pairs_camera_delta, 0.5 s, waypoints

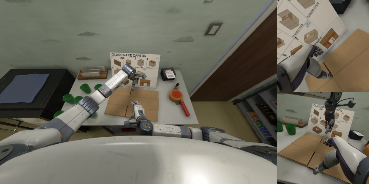R -50 137 674, -47 21 86, 14 -94 30, 96, tips 15 -12 123, 21 106 124, 4 106 125, -13 107 122, -28 104 102. L -30 -55 794, -8 73 68, -30 63 -71, 83, tips 15 2 124, 21 -95 125, 4 -96 125, -12 -97 121, -28 -97 106. Base. Head 0 57. Camera 735, 0 -54 -84

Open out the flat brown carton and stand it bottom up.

R: position x=+0 y=+14 z=+23 rotation rx=+0.0 ry=+0.7 rz=+0.2 grip=-4 thumb thumb_x=+0 thumb_y=+6 thumb_z=+2 index index_x=+0 index_y=-7 index_z=+1 middle middle_x=+0 middle_y=-5 middle_z=+0 ring ring_x=+0 ring_y=-7 ring_z=+0 little little_x=+0 little_y=-4 little_z=+2 | L: position x=+0 y=+15 z=+22 rotation rx=+0.1 ry=+0.0 rz=-0.2 grip=+1 thumb thumb_x=+0 thumb_y=+1 thumb_z=+1 index index_x=+0 index_y=+0 index_z=+0 middle middle_x=+0 middle_y=+0 middle_z=+0 ring ring_x=+0 ring_y=+0 ring_z=+0 little little_x=+0 little_y=+0 little_z=+0 | base forward=+0 left=+0 turn_left=+0.0 | head pan=+0.1 tilt=+0.0
